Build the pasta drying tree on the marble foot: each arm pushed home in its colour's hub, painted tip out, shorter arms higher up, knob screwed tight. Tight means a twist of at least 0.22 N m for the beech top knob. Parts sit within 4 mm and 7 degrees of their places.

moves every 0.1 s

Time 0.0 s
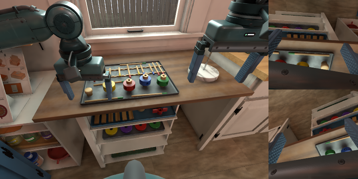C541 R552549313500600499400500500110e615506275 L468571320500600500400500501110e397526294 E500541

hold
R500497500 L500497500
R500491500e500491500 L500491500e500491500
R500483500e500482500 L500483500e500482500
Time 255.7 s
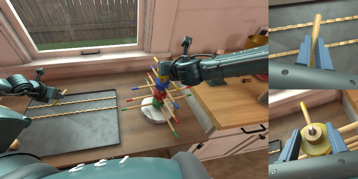C545 R535579364490550586599500512046e591511278 L410621358512585552597501476011e374537272 E521545

R498500500500479500500 L560469498500519499500
R499500500500479500500 L560469498500518500500
R499500500499479500500 L559469498500518500500
R498500500499479500500 L559468498500519500500
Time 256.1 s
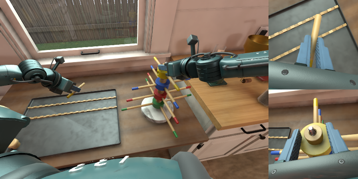C545 R535579364464550578591500542046e599513274 L436607357526585546587501450011e375538277 E521545

R498499499500479501500 L559469498499519499500
R499500498500479501500 L558469498499518499500
R499500499500478500500 L559469497500518500500
R498500499500479500500 L559468497500518500500e521504540
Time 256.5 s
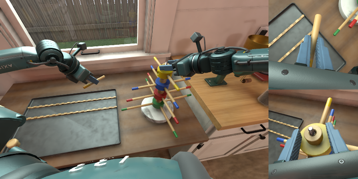C545 R534579363443550565575500566046e602516273 L459595356537585538572500430011e381542291 E521545

R497500498500479500500 L559468497500518500500e525501542
R498499498500480500500 L558469497500518500500e529498542
R499500499500484500500 L559473497500519500500
R499499499500488500474 L559477497500519499500
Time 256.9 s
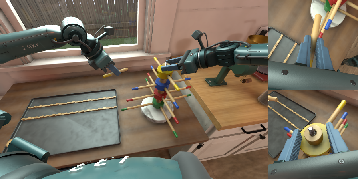C545 R534578363425550543550500587046e601520275 L488580354546585524546500411011e394541310 E521545

L553491497500516499500
L547505498500513500500
L536516501500508500500
L525520504
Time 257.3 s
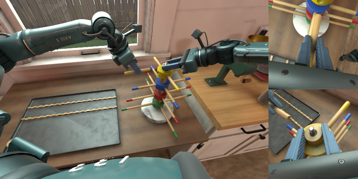C545 R534579363423550540546500589030e600521276 L507579353550585515528500404011e410543322 E521545

L516518505
R500500500500499500500 L510512503
L505506502
hold
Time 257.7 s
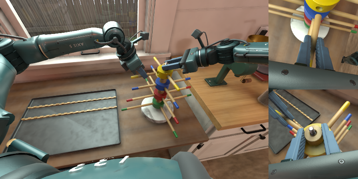C545 R534579363423550539545500589030e600521276 L514586355551585514527500404011e414545324 E521545

L500501500
hold
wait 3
L499500499
hold
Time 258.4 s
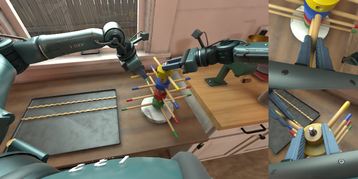C545 R534579363423550539545500589030e600521276 L514586355551585514528500404011e414545324 E521545

hold
hold
L504499501
L507499502
R500503500 L509499503501500500500e508497504
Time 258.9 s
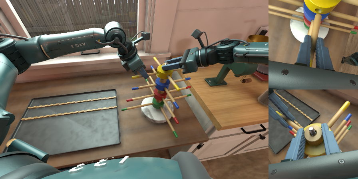C545 R534579363423550539545500589030e600521276 L515586355551585514528500404011e416545325 E521545

R499505500499500500500 L511499503501500499500e508496504
R497507499 L512499503
R495509499499499499500 L512499503500500498500
R494509498 L515498503
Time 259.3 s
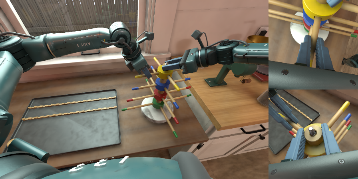C545 R534579363423550539545500589030e600522277 L519586357551585515528500404011e419545327 E521545

L520498505501501497500
R492509498498498500500 L523498505
R490510497 L522498504
L517498503501501496500
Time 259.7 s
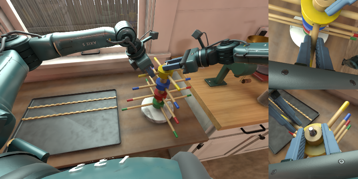C545 R535579363423551540546500589030e600522277 L522586358550585515528500404011e423545328 E521545

hold
hold
R495505498499498501500 L507499501501501498500
R497501499499499501500 L502500500500500499500
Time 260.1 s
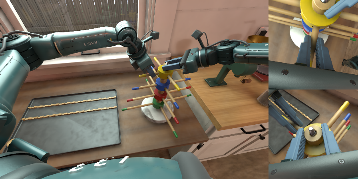C545 R534579363423550540546499589030e600522277 L523586357550585515528501404011e423544328 E521545

R496503499 L504500501
R494505498 L508499501501499498500
R494507498498498500500 L510499500501495498500
R494509498 L511499499501492498500
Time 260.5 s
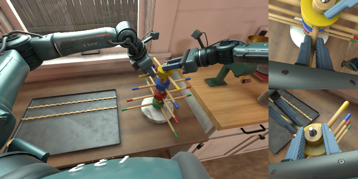C545 R534579363423551539545499589030e600522277 L523586357549585517531501405011e423544328 E521545

L510499501501499498500
L509499504500508497500
L509499505500512497500
L509499505501512497500
